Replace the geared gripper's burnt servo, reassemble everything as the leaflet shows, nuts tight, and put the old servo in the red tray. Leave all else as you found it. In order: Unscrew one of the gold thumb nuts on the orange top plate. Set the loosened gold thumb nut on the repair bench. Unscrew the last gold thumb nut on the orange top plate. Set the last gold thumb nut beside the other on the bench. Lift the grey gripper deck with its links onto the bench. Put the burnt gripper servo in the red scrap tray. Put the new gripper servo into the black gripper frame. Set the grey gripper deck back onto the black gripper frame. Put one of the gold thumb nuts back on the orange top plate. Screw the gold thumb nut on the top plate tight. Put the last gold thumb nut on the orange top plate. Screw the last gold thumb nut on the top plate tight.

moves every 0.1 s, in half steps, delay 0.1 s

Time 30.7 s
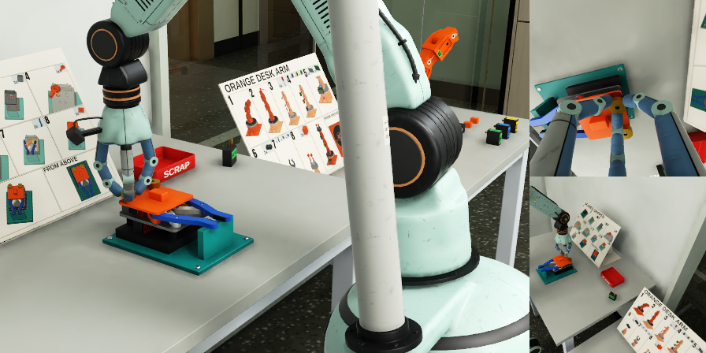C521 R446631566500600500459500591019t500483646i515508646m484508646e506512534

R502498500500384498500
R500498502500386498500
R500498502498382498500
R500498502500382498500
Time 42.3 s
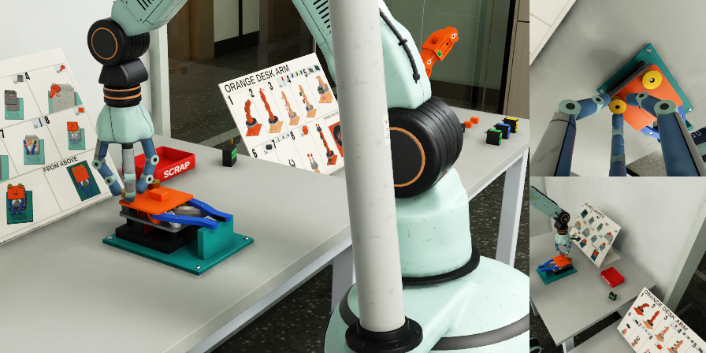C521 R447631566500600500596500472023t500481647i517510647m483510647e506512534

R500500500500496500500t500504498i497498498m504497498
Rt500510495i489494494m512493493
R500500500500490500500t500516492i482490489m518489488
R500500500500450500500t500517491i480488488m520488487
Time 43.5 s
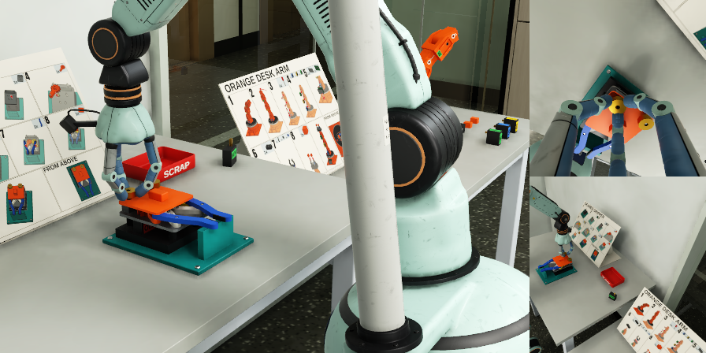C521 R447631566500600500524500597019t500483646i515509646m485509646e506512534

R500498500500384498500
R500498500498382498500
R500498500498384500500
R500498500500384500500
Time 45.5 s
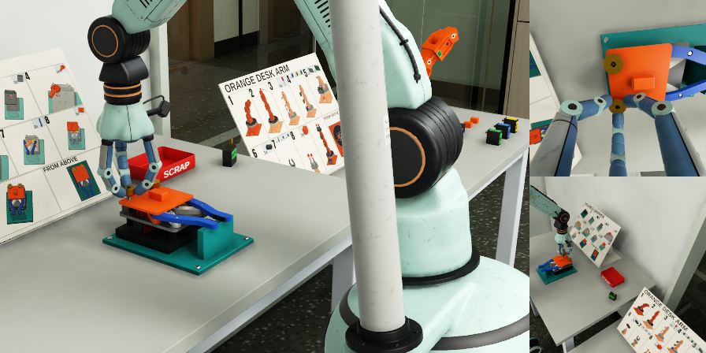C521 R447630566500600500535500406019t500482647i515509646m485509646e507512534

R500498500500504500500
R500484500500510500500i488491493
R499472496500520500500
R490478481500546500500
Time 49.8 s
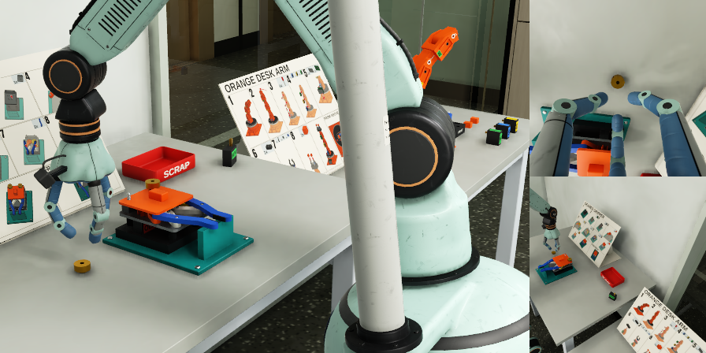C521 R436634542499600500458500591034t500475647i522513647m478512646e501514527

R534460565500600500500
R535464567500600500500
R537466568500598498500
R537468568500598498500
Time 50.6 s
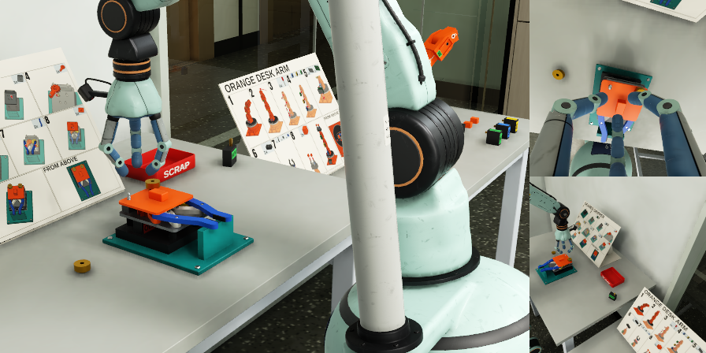C521 R452620573499600500589501546034t500475647i522513647m478512646e513508533

R522522543500570498500
R511528522500546500500
R503526506502522500500
R502514500502508500500
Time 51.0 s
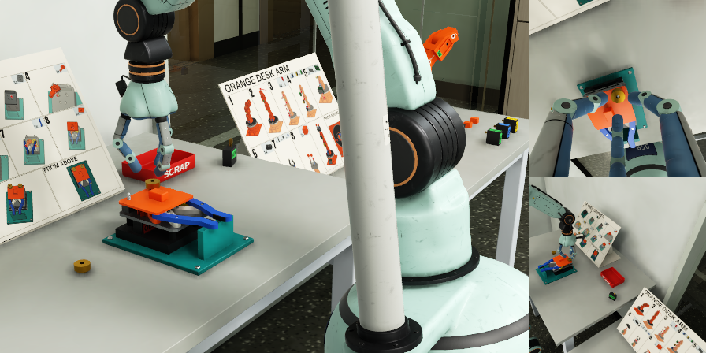C521 R455625579500600500599500510034t500475647i522513647m478512646e512510537

hold
R500500500
hold
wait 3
R498514500
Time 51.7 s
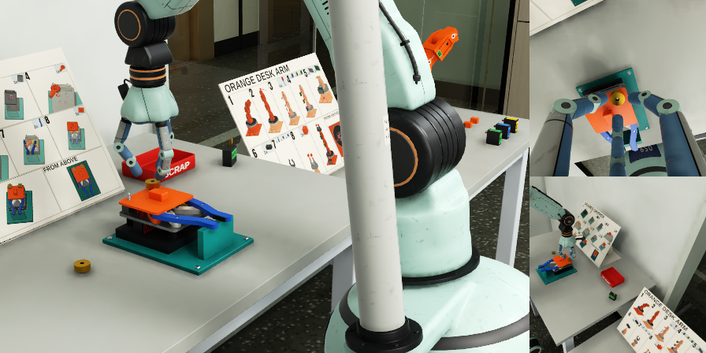C521 R455626579500600500600500509034t500475647i522513647m478512646e512510537

R498528502
R498526502
R500518500
hold
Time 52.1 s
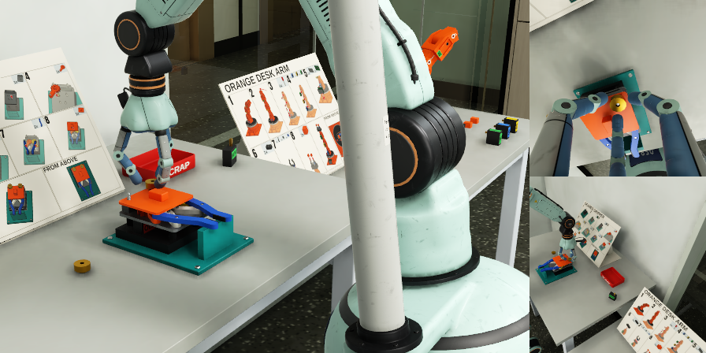C521 R455630579500600500600500509034t500475647i522513647m478512646e509512538

R500502500
hold
hold
R500500500500498498500t500505500i495497500m504498500
hold
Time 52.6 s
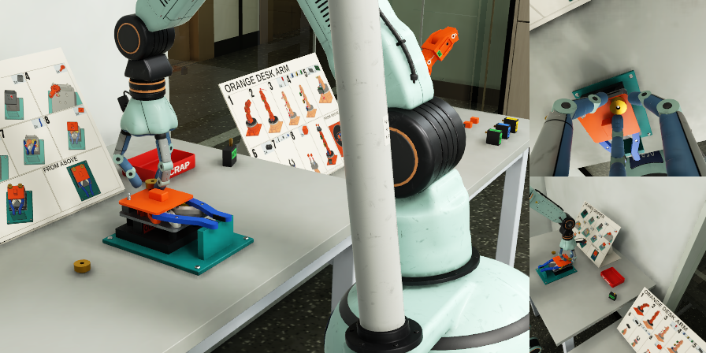C521 R455631579500600500600500510034t500475647i522513647m478512646e509512539

R500500500500498500500t500505500i495497500
R500500500500496500500t500505500i495497500m504498500
Rt500505500i495497500m504498500
R500500500500498500500t500501500i497499500
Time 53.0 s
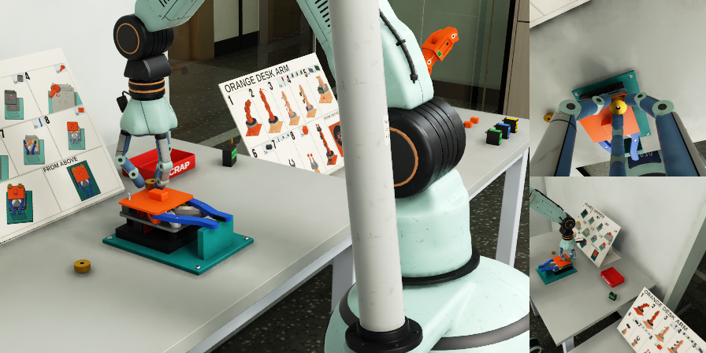C521 R455631579501600500599499512023t500481647i516509647m482510646e509512539

R500500500500498500500t500504498i494497497m504498498
R500502500500488500500t500510495i487492492m512493493
R500502500498448500500t500516492i480488487m519489489
R500500500498408500500t500516492i480488487m520489488
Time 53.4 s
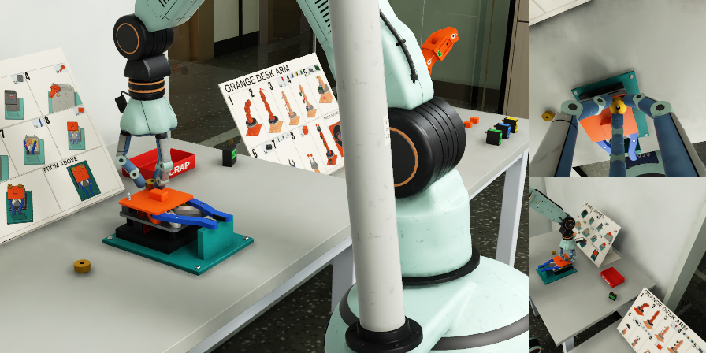C521 R455631579500600500598499521020t500483646i515509647m483509646e509513539

R500498500498388500500
R500498498500384500500
R502498500500384500500
R502498500498382500500i481490489
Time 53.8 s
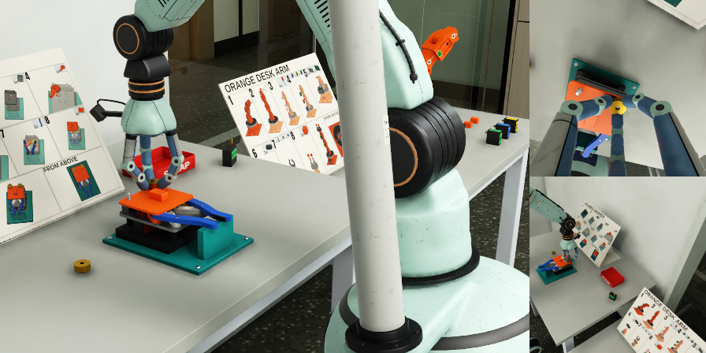C521 R455631579500600500549500587019t500483646i514508646m483509646e509512539

R500498500498384498500
R500498502500384500500
R502498502500384500500
R502498502498384500500
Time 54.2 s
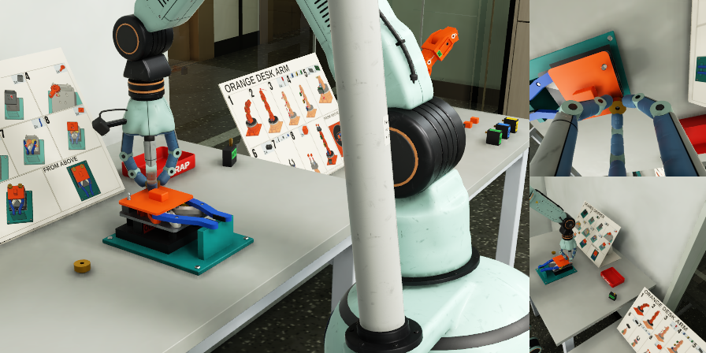C521 R455631578500600500464500593018t500483646i514508646m483508646e509512538

R500498502498384498500
R500498502500382500500
R499498504500384500500
R497498504500384500500
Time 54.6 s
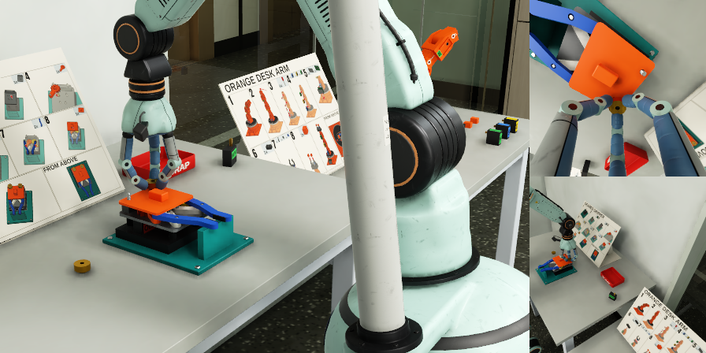C521 R455631578500600500405500531018t500483646i515508646m484509646e509512539

R497498504500384500500
R497498504500382500500
R498498502500384498500
R496498501500384498500
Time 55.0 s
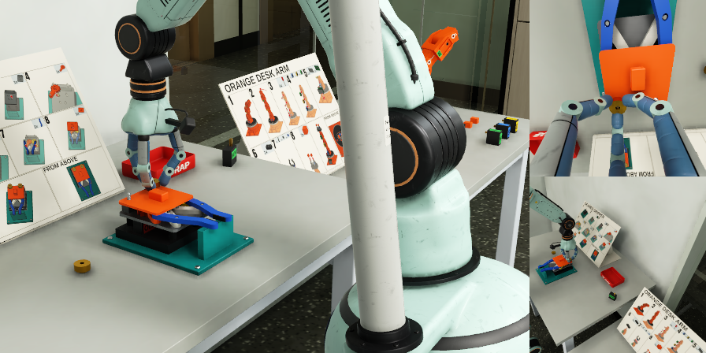C521 R455631578500600500416500446018t500483646i515507646m484509646e509512539

R496498501498384500500
R496498501498384500500
R496498501500384500500
R496498499500384500500
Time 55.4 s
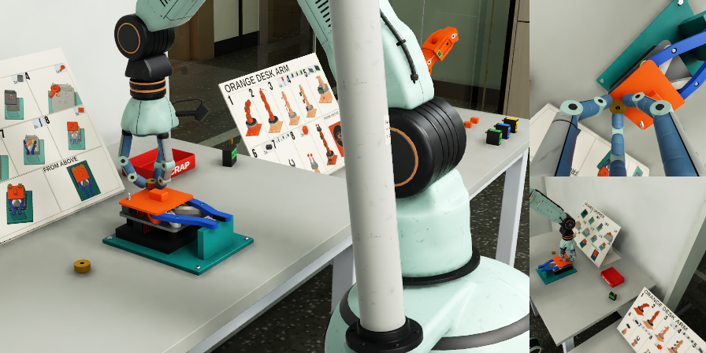C521 R455631579501600500489500401018t500483646i515507646m484509646e509512539

R498498500500384500500i479491488m518489489
R498498500498390500500
R498498500498432500500
R498498498500476500500
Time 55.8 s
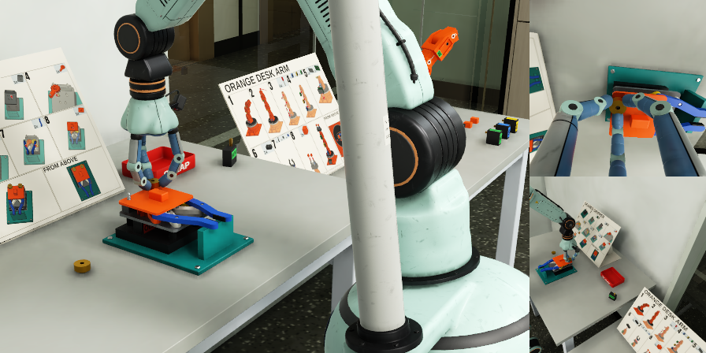C521 R455631579501600500564499424018t500483646i515508646m484509646e509513539

R498498498
hold
Rt500512494i484493491m514492492
R498498498500504500500t500504499i494498498m505497498
R498498498500512500500t500499500i501500500m499500500
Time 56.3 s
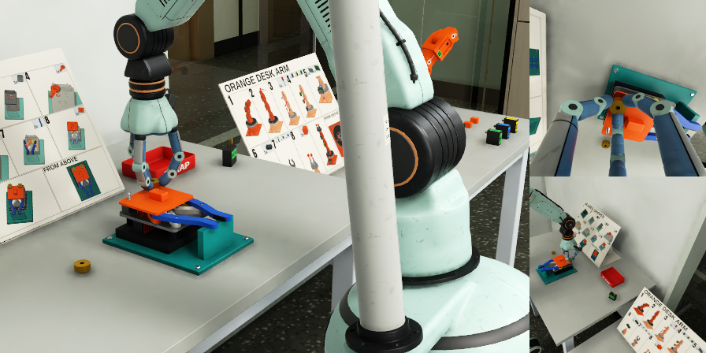C521 R455631579501600500568500427019t500483646i515508646m484509646e509512539

R498496498500552502500t500497500i502501500m497501500
R498494500502596502500t500496500i503502500m496502500
R500494500502614500500i501503499
R500498500500616500500t500498500m499501500
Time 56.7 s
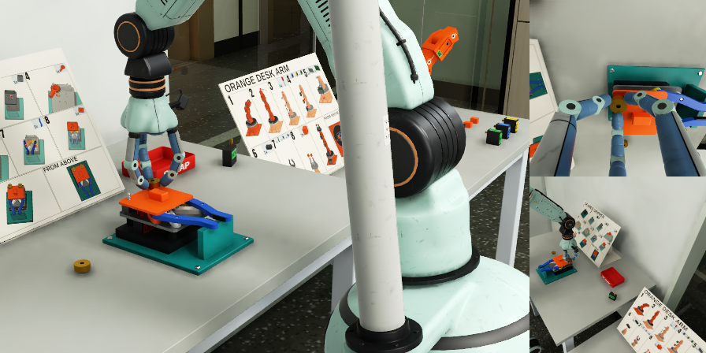C521 R455630579500600500525500403027t500479647i519509647m481511646e509512538

R500500500500618500500t500498500i502502500
R500500500500616500500
R500500500502616500500i501501500m500500501
R500500500502616500500
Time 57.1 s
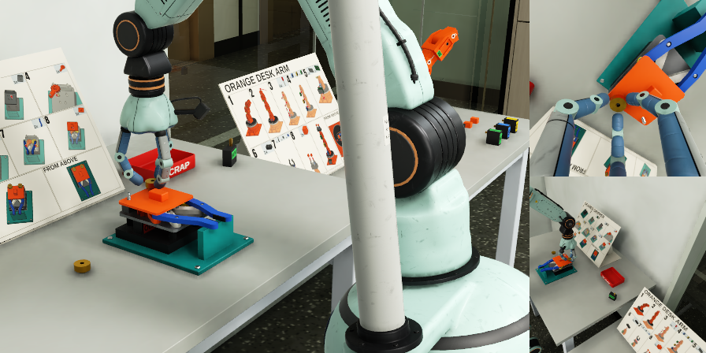C521 R455630579501600500441500419030t500477647i520511647m480511646e509512538

R500500500502616502500m499500500
R500500500500618502500
R500500500500618500500
R500500500500618500500
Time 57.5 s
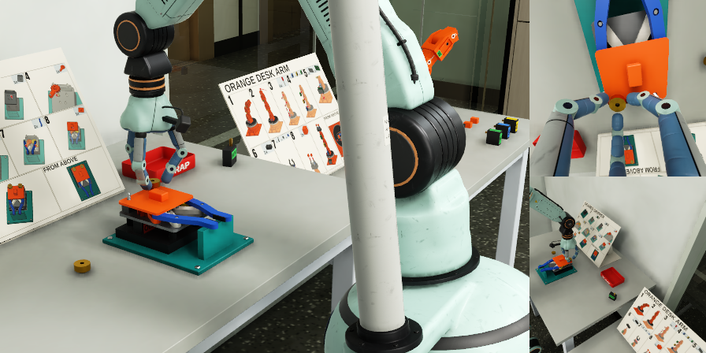C521 R455630579500600500400500496031t500477647i520512647m480511646e509512538

R500500500502616500500
R500500500502616500500
R500500500502616502500
R500500500502616502500
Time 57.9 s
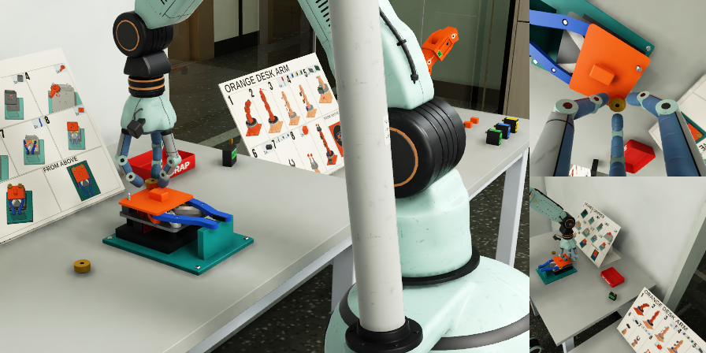C521 R455630579501600500434500575031t500477647i520512647m479511646e509512538

R500500500500616500500
R500500500500618500500
R500500500502616502500
R500500500502616502500
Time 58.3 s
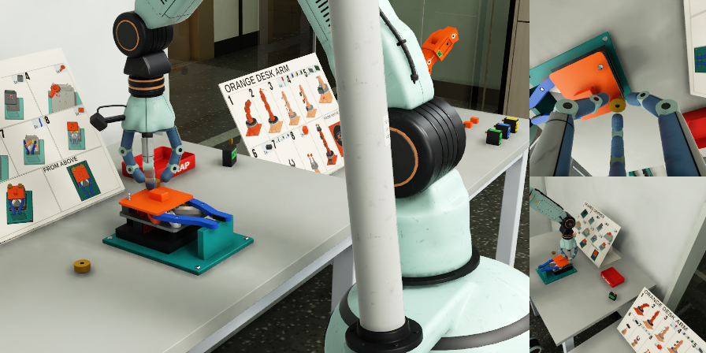C521 R455630579501600500517500599031t500477647i520512647m479511646e509512538

R500500500500618500500
R500500500500618500500
R500504500502616500500
R500506500502610500500
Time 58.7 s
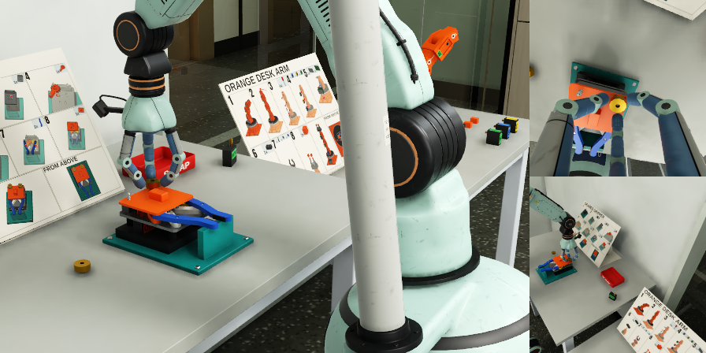C521 R455630579500600500587500549031t500477647i520512647m479511646e509512538

R500504500500566500500
R500502500500522500500
hold
hold
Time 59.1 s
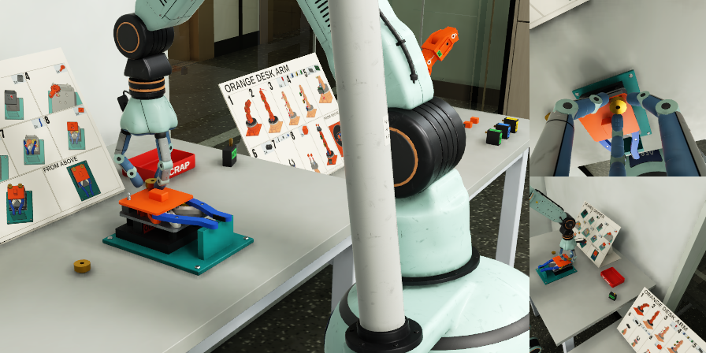C521 R455631579500600500600500509031t500477647i520512647m479511646e509512539

R500500500500498500500t500505500i496498500m504498500
hold
R500500500500496500500t500505500i496498500
Rt500505500i496497500m504498500
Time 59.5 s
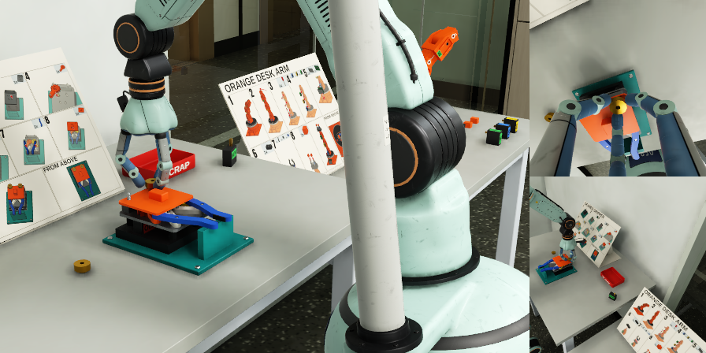C521 R455631579500600500599500511023t500481647i517510647m482510646e509512539

R500500500500498500500t500501500i496497500m500501500
R500500500500490500500t500504498i496498498m504498498
R500500500500448500500t500510495i489493493m512494494
R500500500500406500500t500513494i486492491m515492492
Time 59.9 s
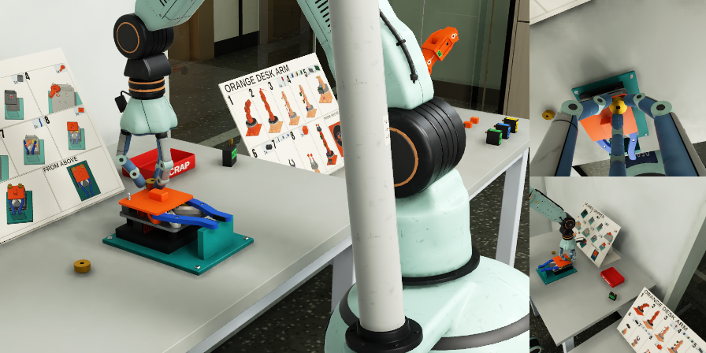C521 R455631579500600500596500528021t500482647i515510646m483509646e509512539

R500498500500386500500i486491492m516492492
R500498500498384500500t500513493i485490491m517492491
R500498500498384498500t500515492i483488489m520491489
R500498502500384500500i482487489
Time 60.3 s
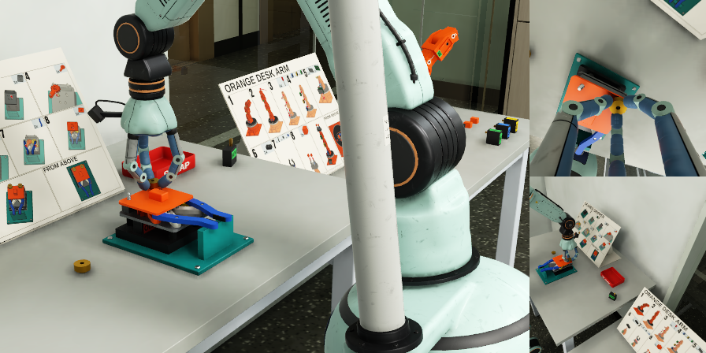C521 R455631578501600500539500592019t500483646i514510646m483508646e509512539

R500498502500386500500
R500498502500384500500m521492489
R500498502498384500500
R500498502498382500500
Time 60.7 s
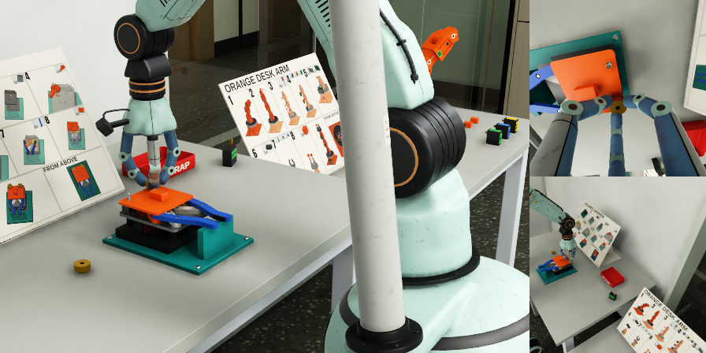C521 R455631578500600500454500589019t500483646i514509646m484507646e509512538

R498498502500384500500
R498498502500384500500
R498498502500384498500
R498498502500382498500
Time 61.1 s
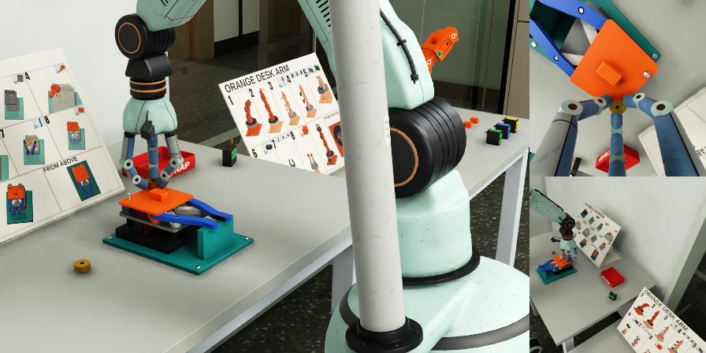C521 R455631579500600500402500520019t500483646i515508646m484507646e509512538

R498498502500384500500
R498498500500382500500t500516492m519493490
R498498500500384500500
R498498500498384498500
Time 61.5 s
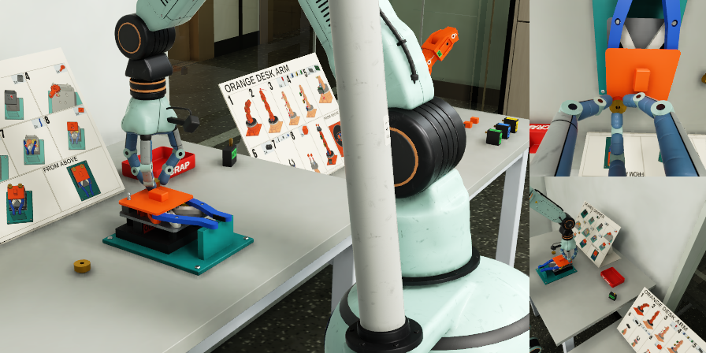C521 R455631579500600500423500437019t500483646i515508646m484508646e509512538

R498498500500384498500
R498498500500384500500
R498498500500384500500
R498498500500386500500
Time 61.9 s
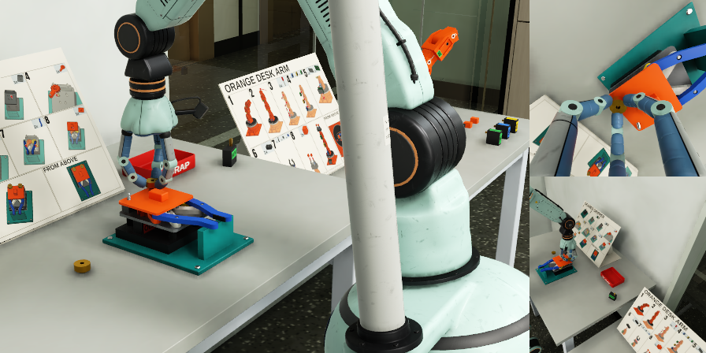C521 R455631579500600500500500400019t500483646i516508646m485508646e509512538

R498498500500384500500
R500498500500390498500
R500498500500434498500
R500498500500478500500
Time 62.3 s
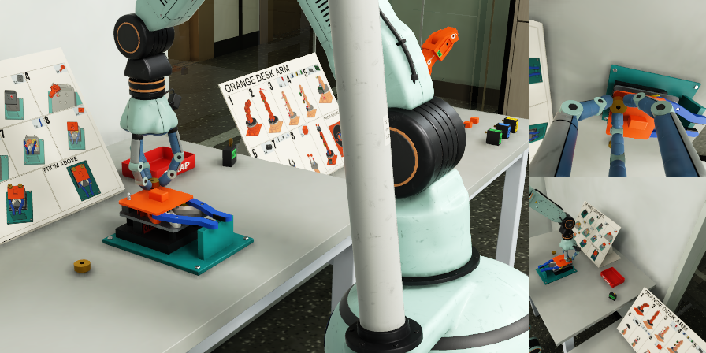C521 R455631579501600501567500426019t500483646i516509646m485508646e509512538

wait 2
R500498500500500500500
Ri480488487
Rt500508497i490494495m510496496
R500498500500502500500t500501500i500499500m501500500
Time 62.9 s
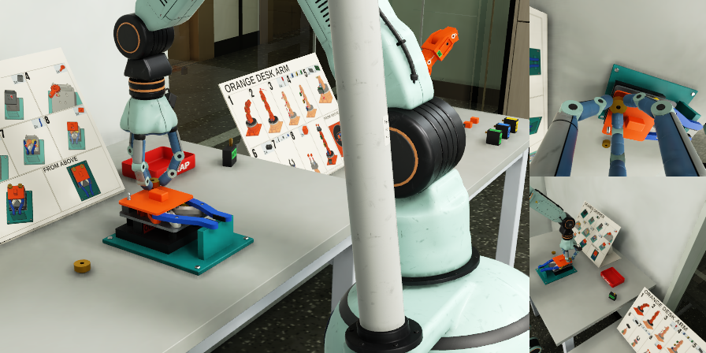C521 R455631579500600501568500427019t500483646i516509646m484509646e509512538

R500496500500528500500t500498500i502501500m498501500
R500494500500574502500t500496500i503502500m497502500
R500494500500606502500t500496499i503502499m497501499
R500496500500616500500
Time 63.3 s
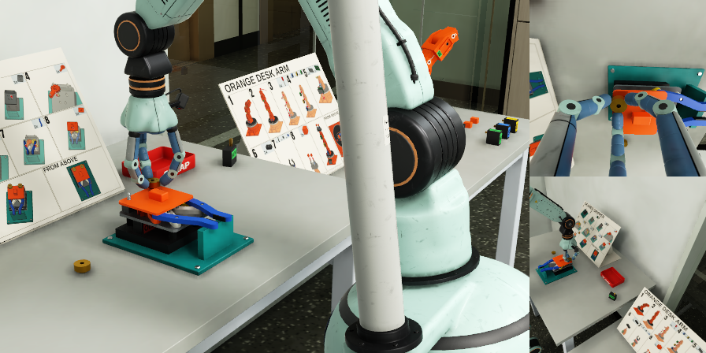C521 R455630579500600500526500403026t500479647i519510647m482510646e510512538

R500500500502618500500
R500502500502616500500t500499500i501501500m499501500
R500500500500616502500m499501501
R500500500500616502500
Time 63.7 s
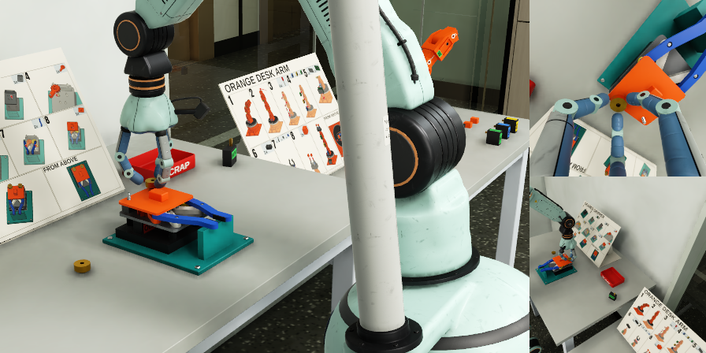C521 R455630579500600500441500420030t500477646i520511646m480511646e510512538

R500500500500616500500
R500500500500616500500t500499500
R500500500500616500500
R500500500502618502500
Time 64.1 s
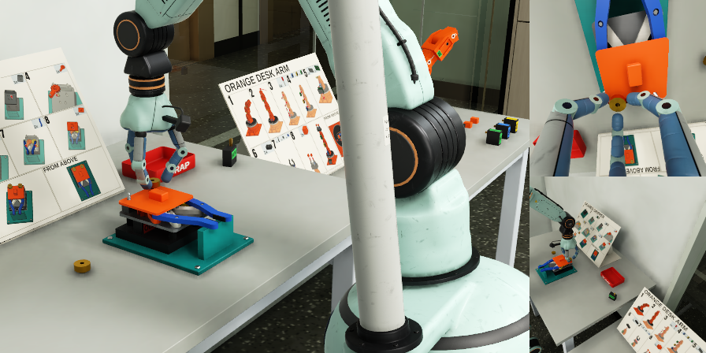C521 R455630579500600500400500496031t500476646i521512646m480512646e510512538

R500500500502616502500
R500500500500616502500
R500500500500618500500
R500500500500616500500
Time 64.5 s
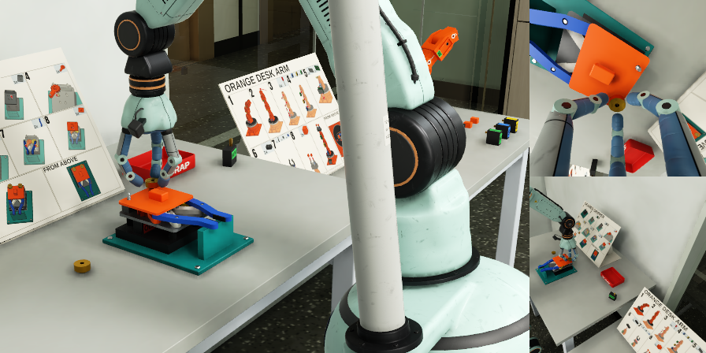C521 R455630579500600500434500575031t500476646i521512646m480512646e510512538

R500500500502616502500
R500500500502616502500
R500500500500618502500
R500500500500616500500
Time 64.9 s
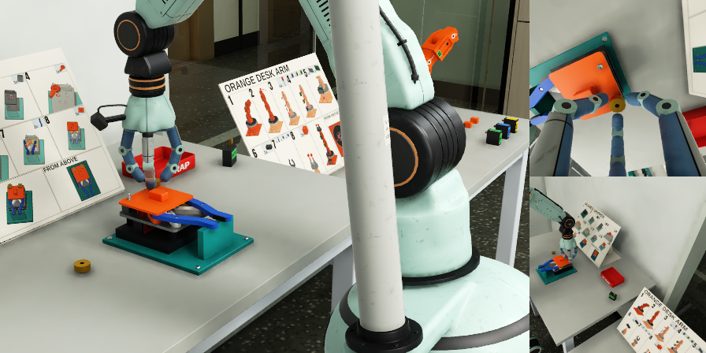C521 R455630579500600500517500599031t500476646i521512646m480512646e510512538

R500500500500616500500
R500500500502616502500
R500502500502616502500
R500504500500616500500
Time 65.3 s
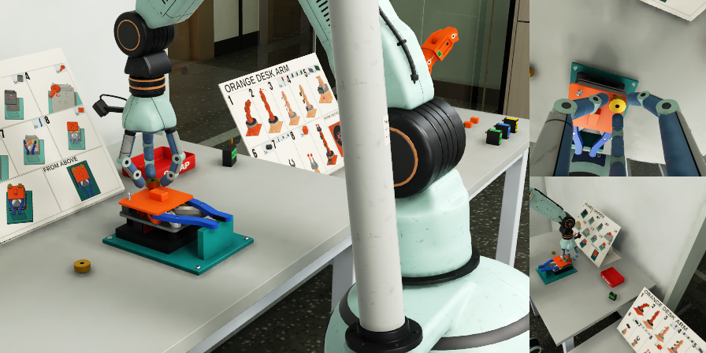C521 R455630579500600500587500549031t500476646i521512646m480512646e510512538

R500504500500590500500
R500502500500544500500
hold
hold
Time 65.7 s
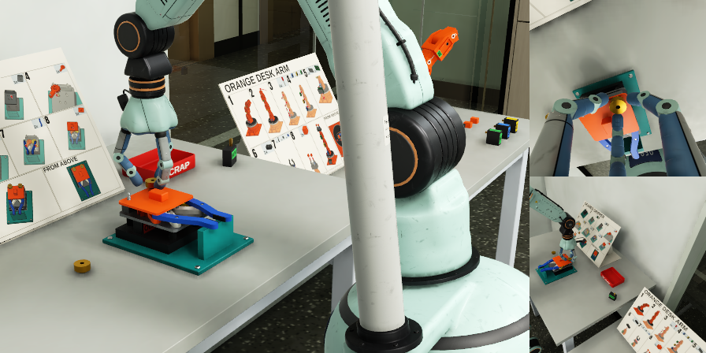C521 R455630579500600500600500510031t500476646i521512646m480512646e509512538

hold
R500500500502498500500t500504500i496498500m504498500
hold
R500500500500496500500t500504500m504498500
Rt500504500i496498500m501500500
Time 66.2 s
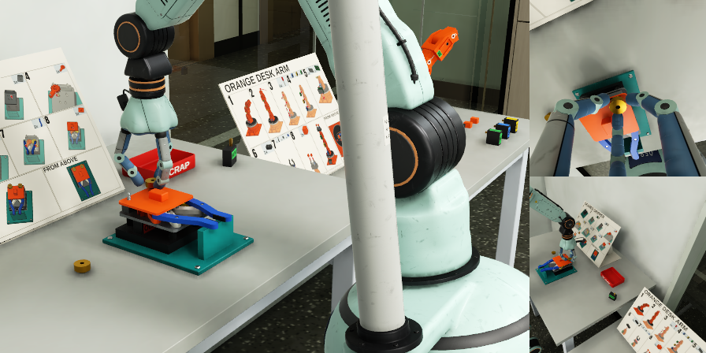C521 R455630579500600501599500511025t500480646i518510646m482510647e509512538

R500502500500498500500t500504500i496498500
R500500500500490500500t500504500i500500501
R500500500500448500500t500504498i494496497m508495496
R500502500498406498500t500508496i488493493m514492493
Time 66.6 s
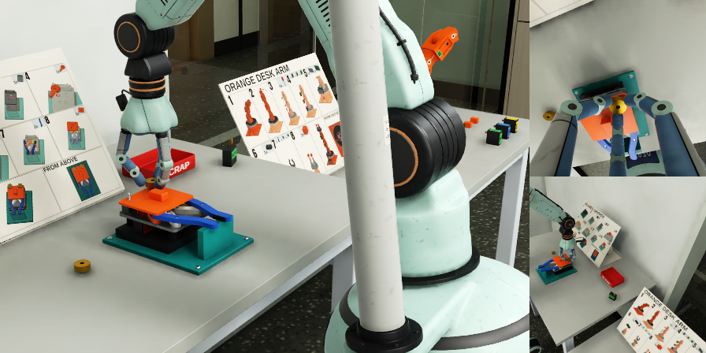C521 R455630579500600501598500521023t500482647i516510647m482510647e509512538

R500502500498388498500t500510494i485490490m517490491
R500500500500384500500t500512494i484489490m518491491
R500500500500382500500t500513493i483488489m520490489
R500498500498384498500t500514493m520490489
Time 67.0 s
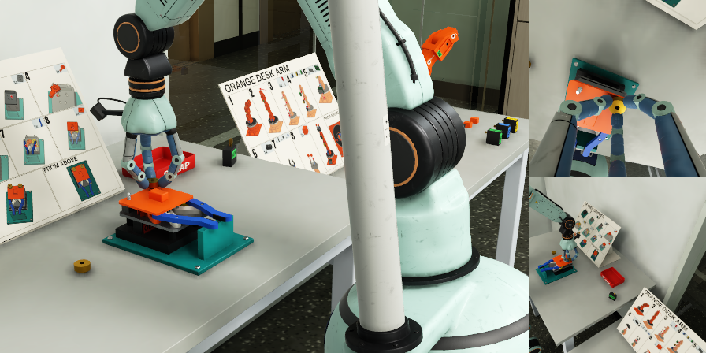C521 R455631579500600501549499587019t500483646i514509646m484509646e509512538

R500498500498384498500
R500500500500386500500
R500500500500386500500
R500498500498382498500
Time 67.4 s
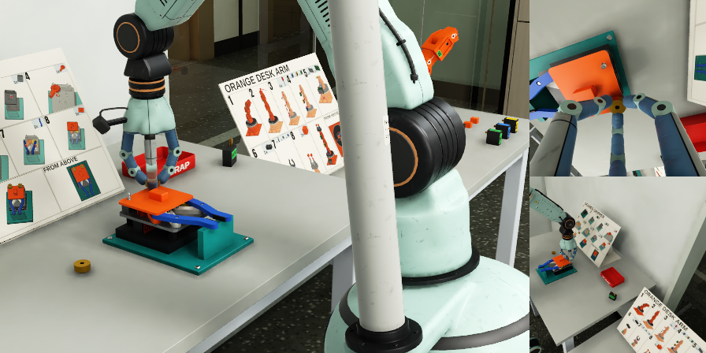C521 R455631579500600501464499593019t500483646i515509646m484509646e509512538

R500500502498384498500
R500500502500384500500
R500500500500384500500
R500500500500384498500
